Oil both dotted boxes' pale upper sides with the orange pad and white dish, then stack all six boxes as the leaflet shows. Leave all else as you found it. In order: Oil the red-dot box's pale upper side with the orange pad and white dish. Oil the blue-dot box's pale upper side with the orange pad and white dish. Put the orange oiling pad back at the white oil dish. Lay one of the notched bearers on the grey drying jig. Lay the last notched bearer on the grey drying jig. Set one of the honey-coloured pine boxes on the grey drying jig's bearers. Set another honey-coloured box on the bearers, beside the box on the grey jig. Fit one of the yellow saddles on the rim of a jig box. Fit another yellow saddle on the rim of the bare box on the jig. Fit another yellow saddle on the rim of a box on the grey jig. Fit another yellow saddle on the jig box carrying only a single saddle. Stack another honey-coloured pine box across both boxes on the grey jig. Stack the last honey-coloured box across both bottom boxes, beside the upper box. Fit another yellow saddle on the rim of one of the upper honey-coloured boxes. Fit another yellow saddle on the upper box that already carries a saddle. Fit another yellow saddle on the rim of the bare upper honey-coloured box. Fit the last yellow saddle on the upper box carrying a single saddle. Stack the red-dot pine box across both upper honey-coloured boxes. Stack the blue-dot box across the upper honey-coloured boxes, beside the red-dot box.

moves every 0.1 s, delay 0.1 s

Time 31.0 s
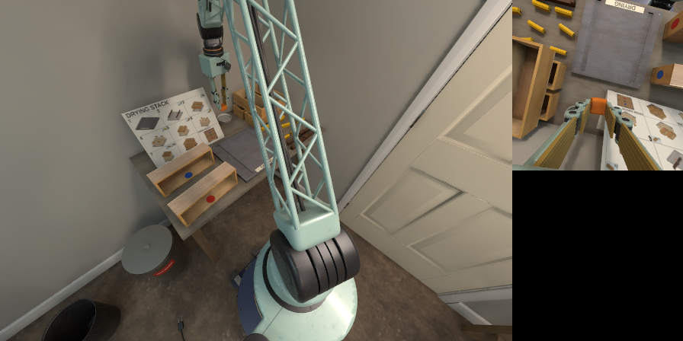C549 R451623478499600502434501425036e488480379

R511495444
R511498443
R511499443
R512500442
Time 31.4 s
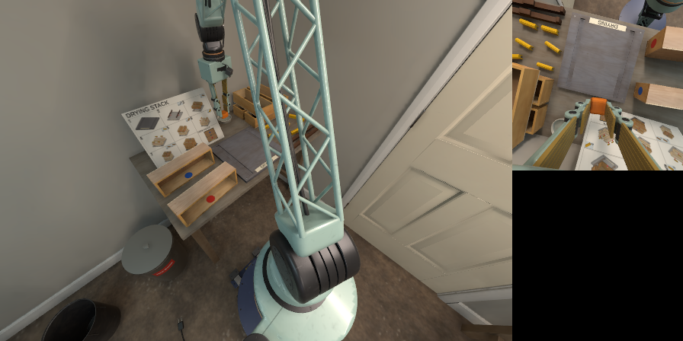C549 R456620454499600502434501425036e492467363

R512501443
R511502443
R511502443
R511503443
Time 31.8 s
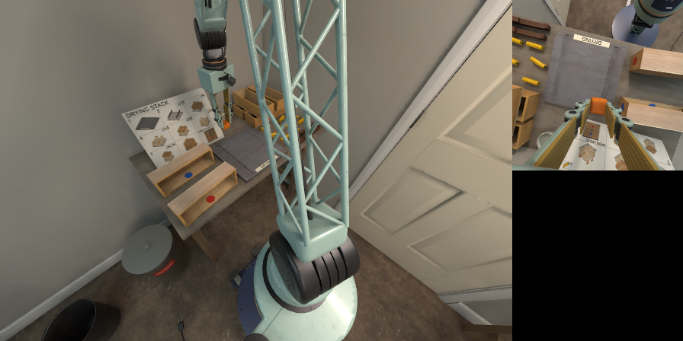C549 R460621431499600502434501425036e496458348

R511505443
R511507444
R511508443
R511511444
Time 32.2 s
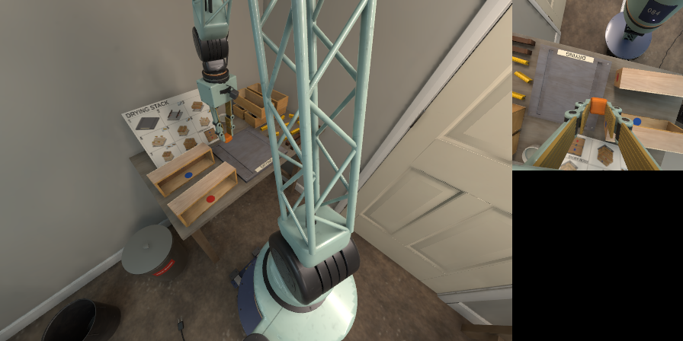C549 R465622407500600502434501425036e500451333

R511515446
R509520454
R508523463
R505522478
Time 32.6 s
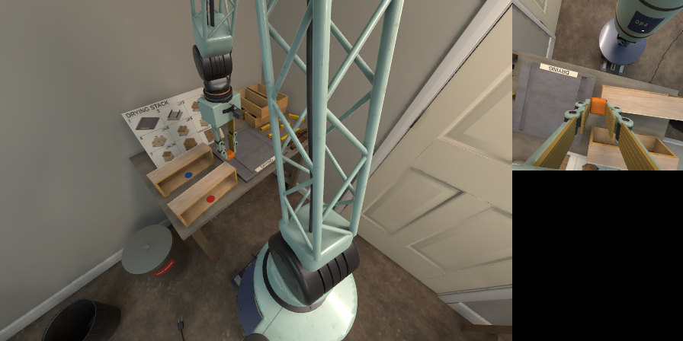C549 R469629384500600502434501425036e501447324

R502517489
R500509497
hold
hold
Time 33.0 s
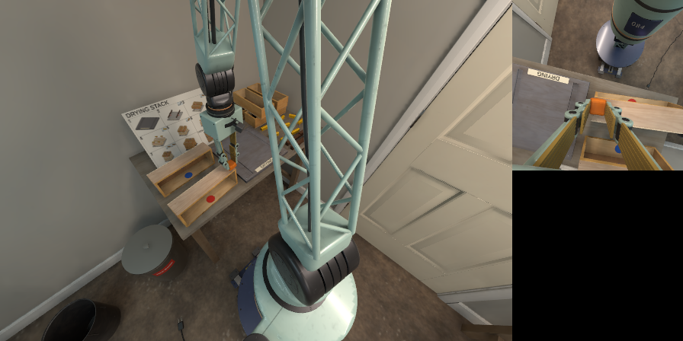C549 R470635379500600500434500425036e499449327

hold
hold
R500506499
R498512497
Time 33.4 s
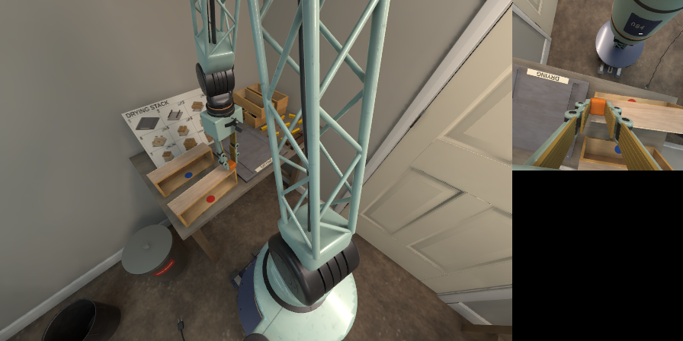C549 R470635379500600500434500425036e499449328

R490511489
R481504479
R472501467
R466501460
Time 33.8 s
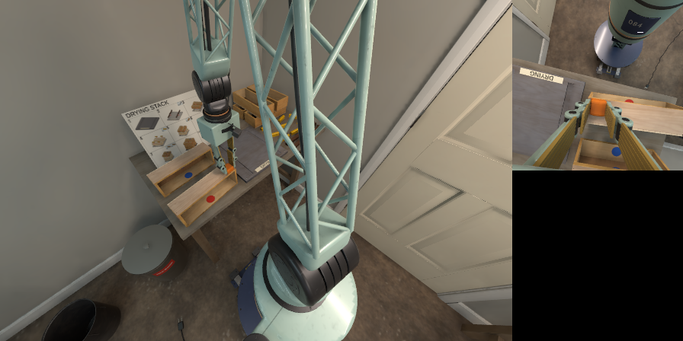C549 R466638375500600500434500425036e495450328

R463501457
R462500456
R462501456
R462501455
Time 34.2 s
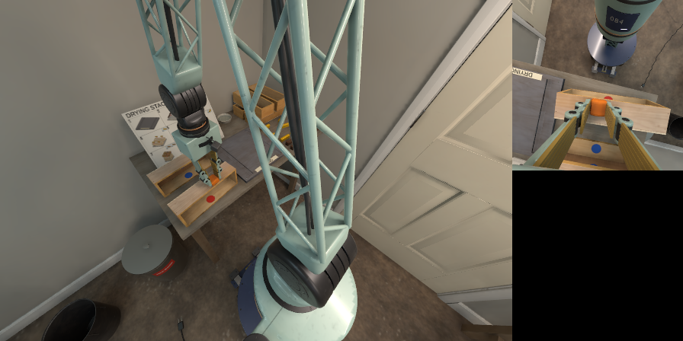C549 R451639358502600502434503425036e487449318

R463501456
R463500456
R464500457
R466501461
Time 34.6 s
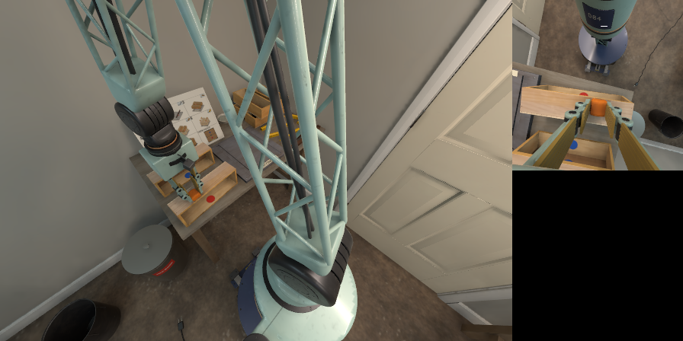C549 R434639338502600503434503425036e477449306

R470501472
R473501486
R478501503
R483501517
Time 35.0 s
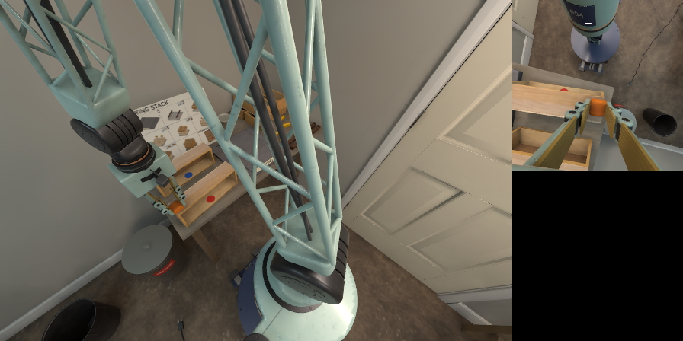C549 R422639329501600502434502424036e471451304

R501500528
R519500534
R532500539
R537501542
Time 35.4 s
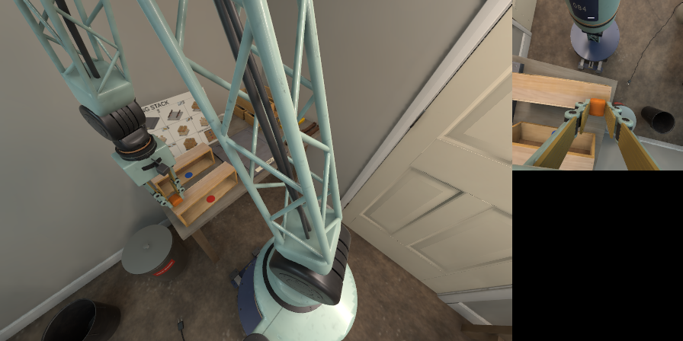C549 R424639340500600499434499425036e474451312

R538501543
R538500543
R538500543
R538500543
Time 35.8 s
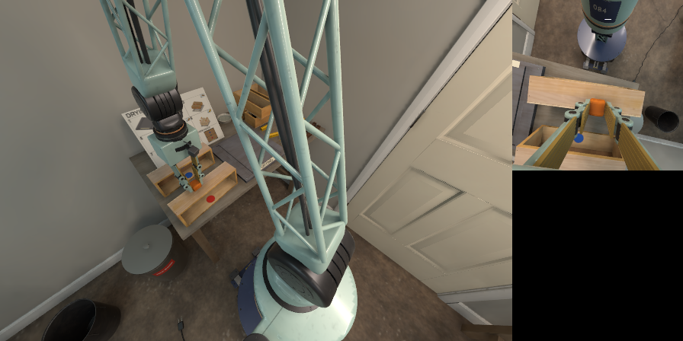C549 R440639358498600498434497425036e483451321

R538500544
R537501544
R535501540
R530501534
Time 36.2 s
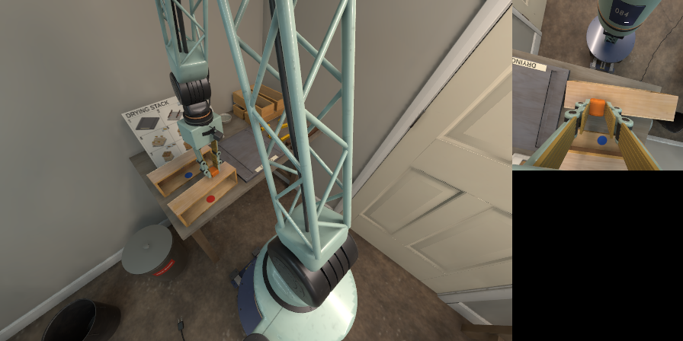C549 R453639373498600498434497425036e489451328

R522500524
R514501516
R507500507
hold
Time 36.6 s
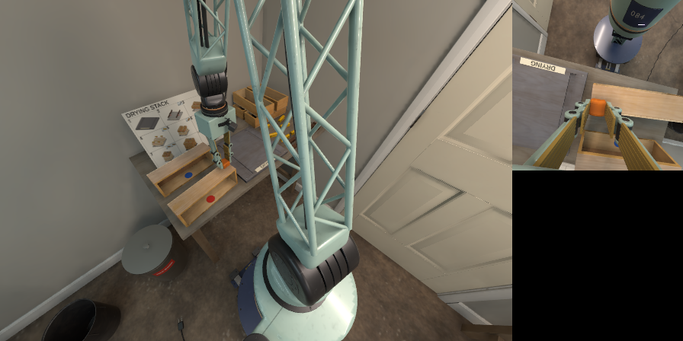C549 R463639384498600498434498425036e494452334

hold
hold
hold
hold
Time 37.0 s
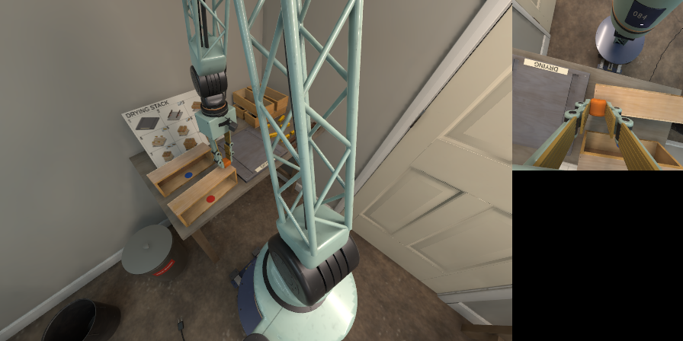C549 R463639385500600500434500425036e494452333

R500493501
R499484504
R497475516
R495472531
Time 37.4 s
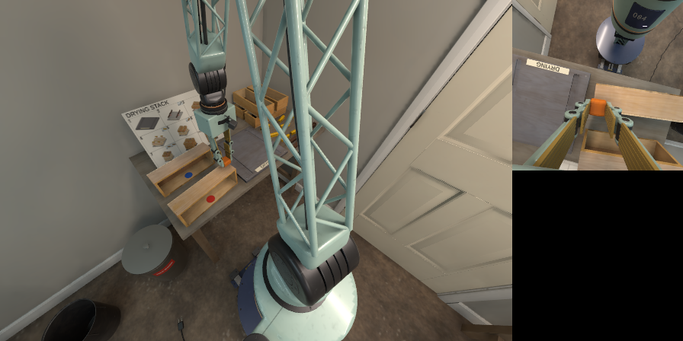C549 R463634386500600500434500425036e496450330

R493475544
R492481551
R492488555
R492492556
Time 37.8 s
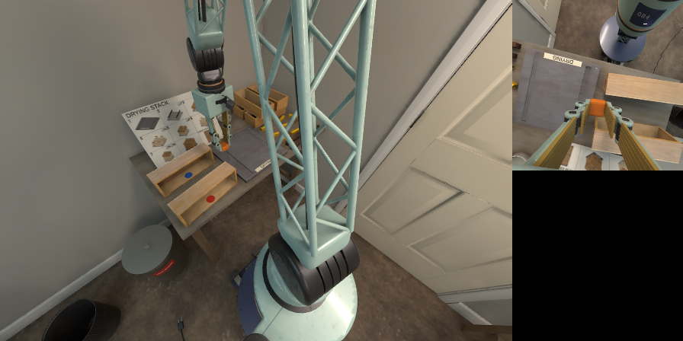C549 R461625401500600499434499425036e497451333

R492495556
R491496557
R491497556
R491498557
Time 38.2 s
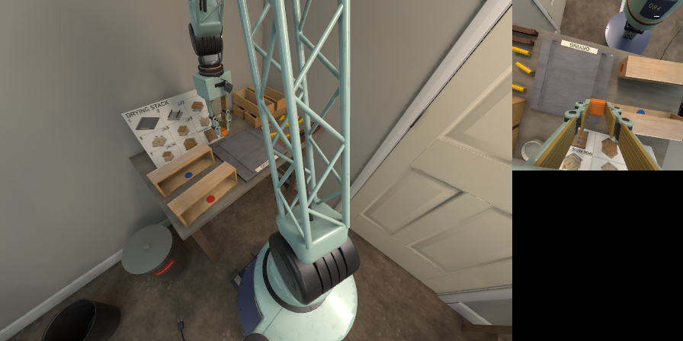C549 R457622427500600498434499425036e493459350

R492500556
R492501557
R491502556
R491503556
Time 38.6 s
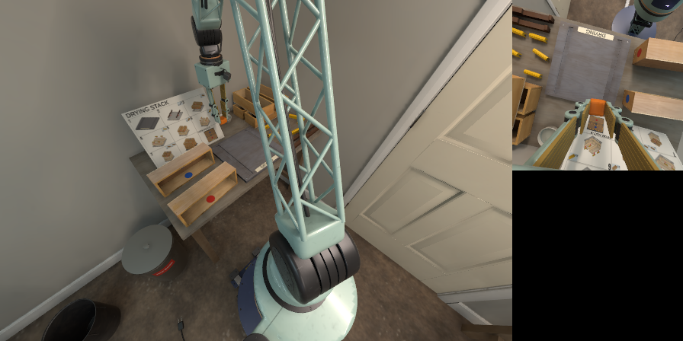C549 R454621450500600498434499425036e490469365

R492504556
R492506557
R491508557
R491511556
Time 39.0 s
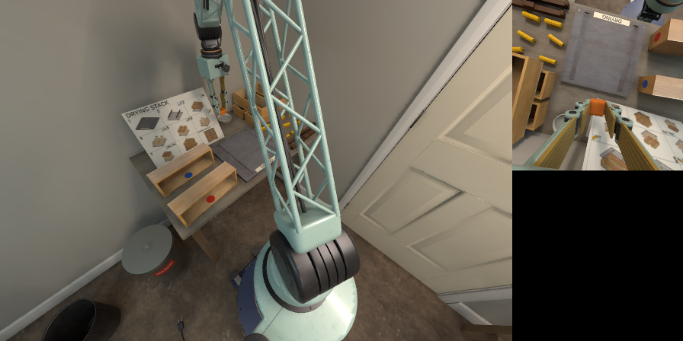C549 R451622470500600498434499425036e488478377

R491514555
R492518554
R492524552
R493530549
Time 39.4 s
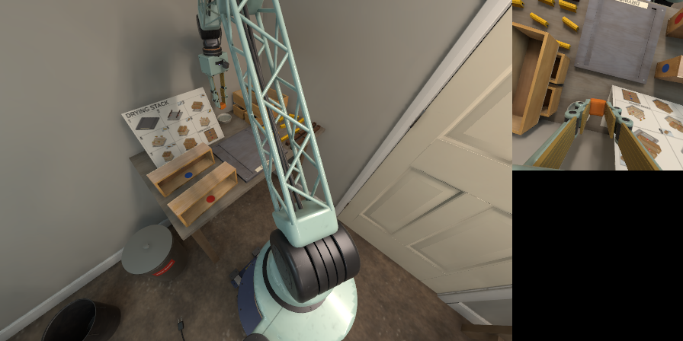C549 R448627492501600498434499425036e484495393

R493537543
R494542537
R495548528
R497551519
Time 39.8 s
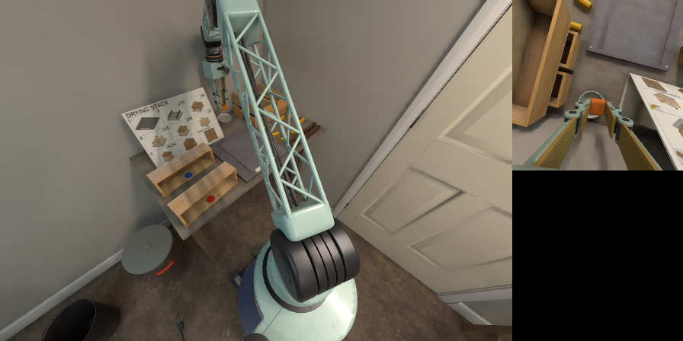C549 R445641510501600498434499425036e481515408

R498547511
R500540505
R500528501
R500518500
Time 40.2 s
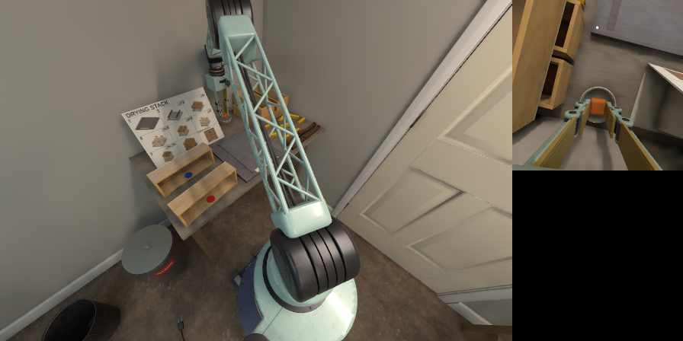C549 R444659516501600498434499425036e479528415

R500508500
R500503500
hold
hold
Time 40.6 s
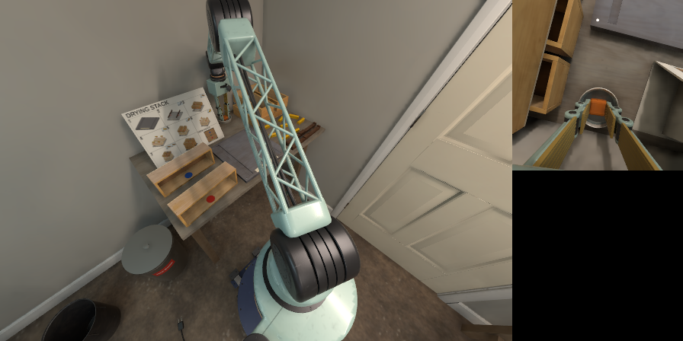C549 R444664516500600500434500425036e479529415

hold
hold
hold
hold
hold
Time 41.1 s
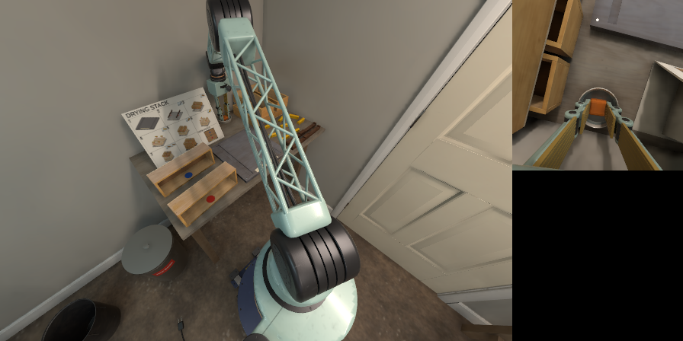C549 R444664516500600500434500425036e479528415

R500492500
R500482500
R500469499
R500461497
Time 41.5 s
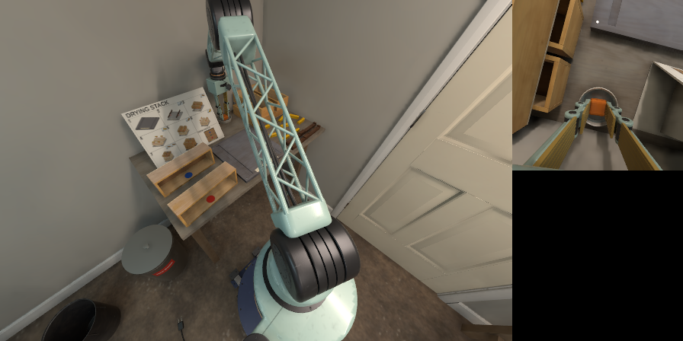C549 R444659516500600500434500425036e480525413

R501452492
R502447486
R504449477
R505453469
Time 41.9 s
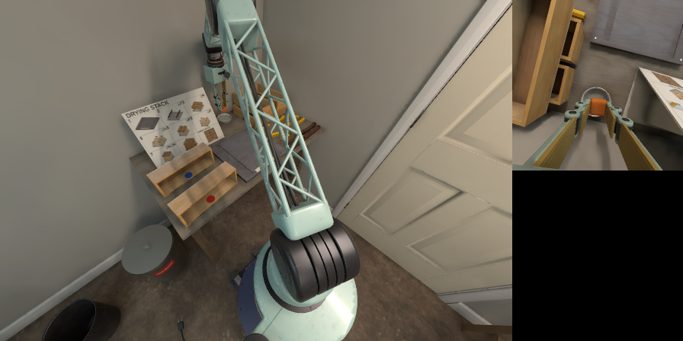C549 R445642513500600501434500425036e481515408

R506459461
R506465455
R507472450
R508478447
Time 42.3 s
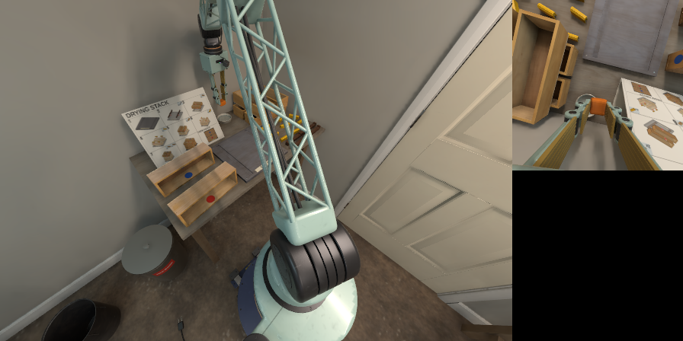C549 R447623495499600502434501425036e486490389

R508484446
R508487445
R509490444
R509493442
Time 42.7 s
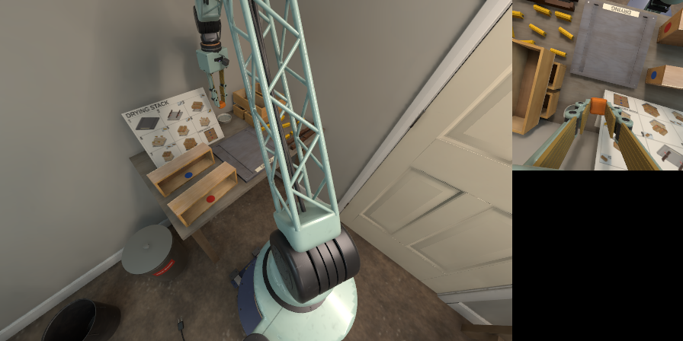C549 R450617475499600502434501425036e488478376

R509496442
R508498442
R509500443
R509502442
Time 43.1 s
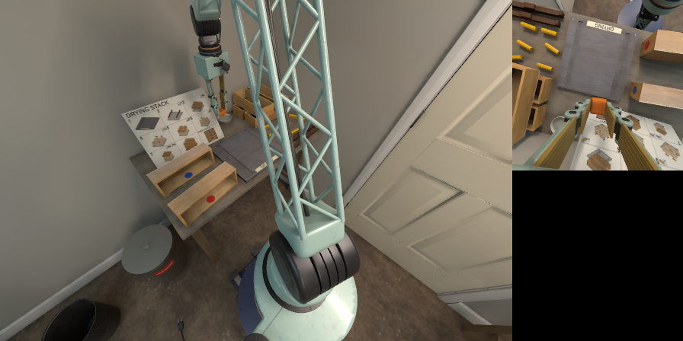C549 R454615452499600502434501425036e492465359

R509503442
R509503442
R509504443
R508507444
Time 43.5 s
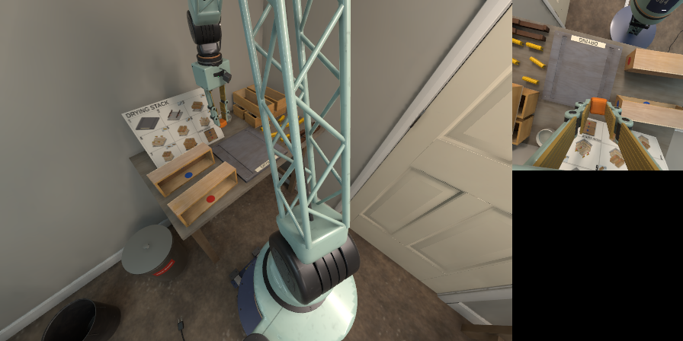C549 R457616428500600502434501425036e496456344

R508510444
R509512444
R508516445
R508522449
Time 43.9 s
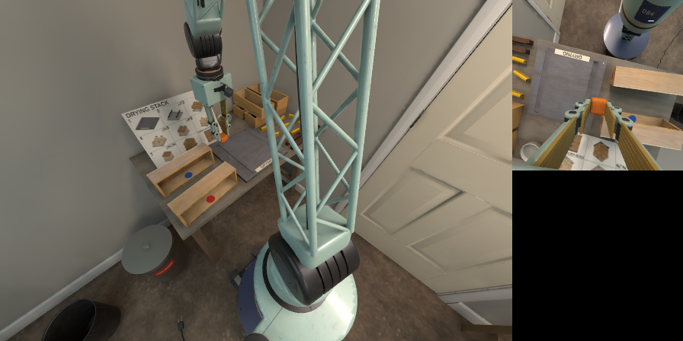C549 R461620401500600502434501425036e499449328

R506529458
R505531469
R503526483
R502518493
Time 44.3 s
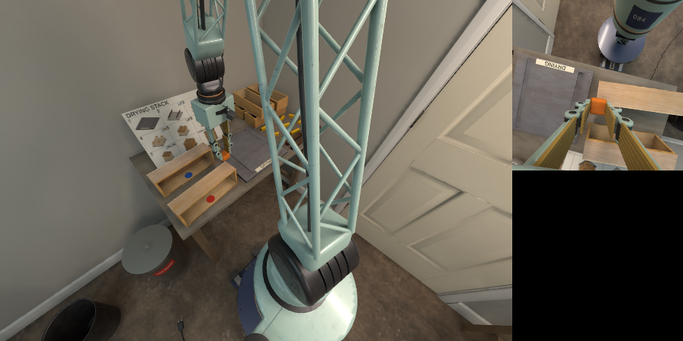C549 R463630387500600502434501425036e497449327

R500509498
hold
R500500500
hold
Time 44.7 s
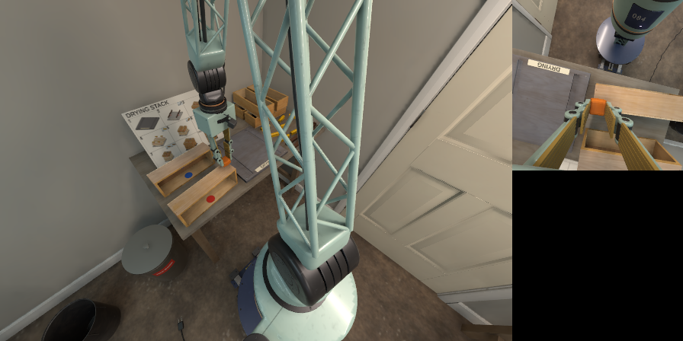C549 R463635385500600500434500425036e495451330

R500500500500501500500
hold
hold
hold
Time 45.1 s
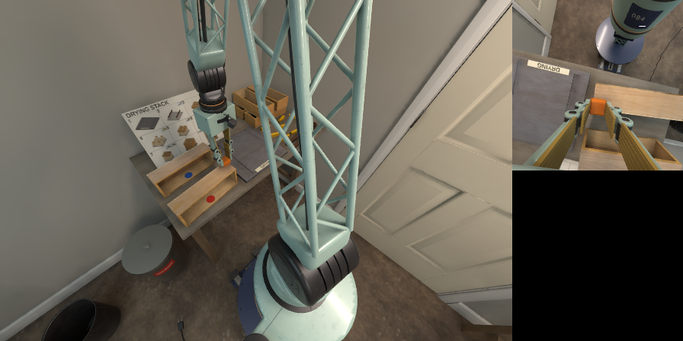C549 R463635385500600500434500425036e495451330

R500507499
R498512497
R490511490
R481504479
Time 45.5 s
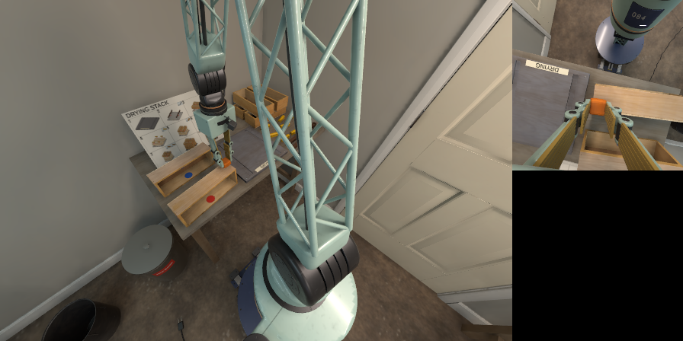C549 R463638384500600500434500425036e494452332

R472501468
R466501461
R463501457
R462501456
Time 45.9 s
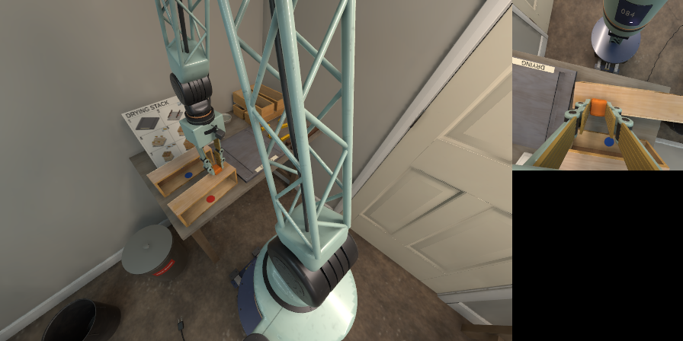C549 R450639370501600502434502425036e485451324

R462500457
R462500457
R463500456
R463501456
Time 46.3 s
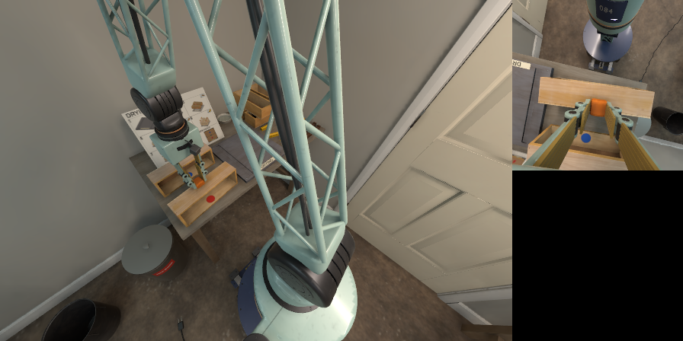C549 R435639353502600503434503425036e477451314

R463501458
R466501461
R476500466
R490501472
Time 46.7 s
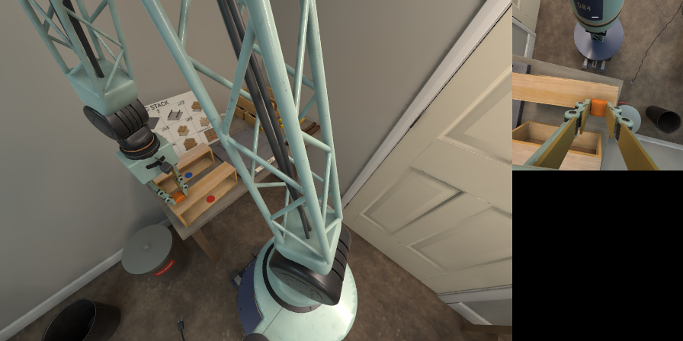C549 R420639336502600503434503425036e470451306

R506501479
R519501487
R528500505
R531500523
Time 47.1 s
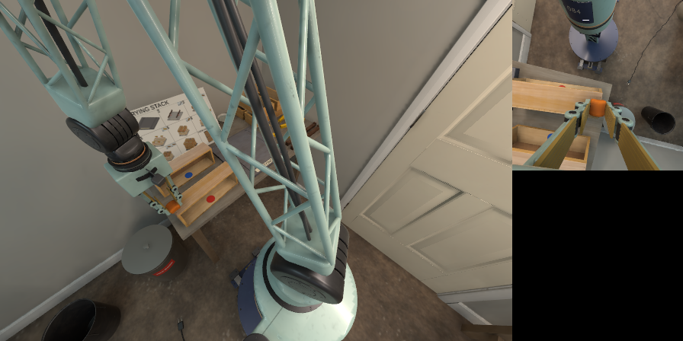C549 R424639329500600501434501425036e474450304

R534500537
R536500541
R538500543
R538501544
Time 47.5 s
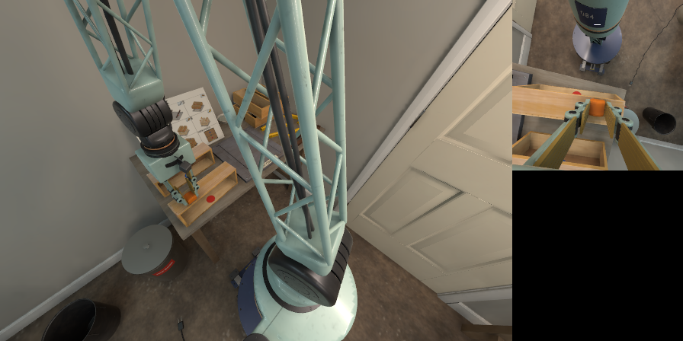C549 R438639343498600499434498425036e483449313

R538501543
R538500544
R538500543
R538500543
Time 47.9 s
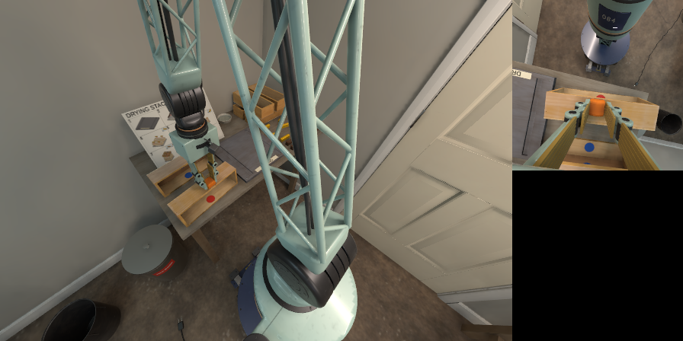C549 R454639361497600498434497425036e491449322

R535501540
R530501535
R521501525
R514500516
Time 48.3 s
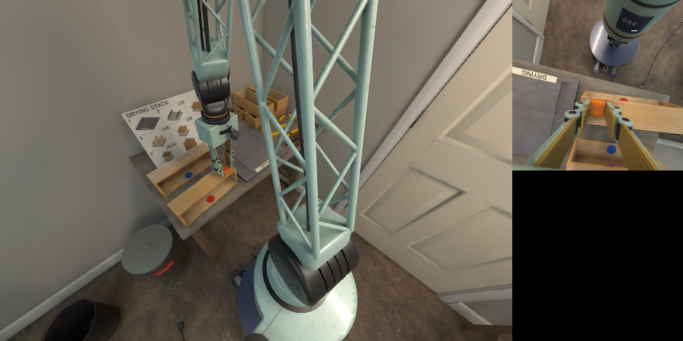C549 R467639376498600498434497425036e497450330

R506500508
hold
hold
hold
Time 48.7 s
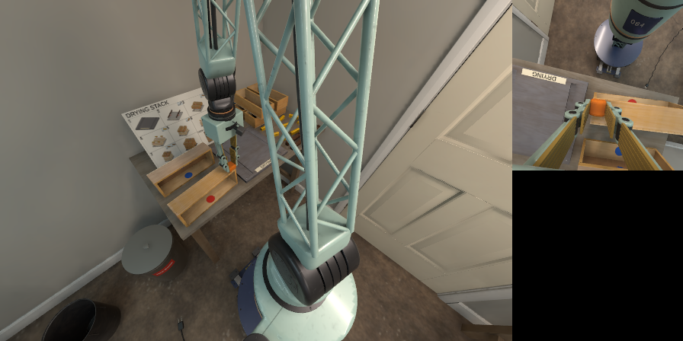C549 R470639379499600499434499425036e497450330

R500493502
R499485506
R497478519
R494478534
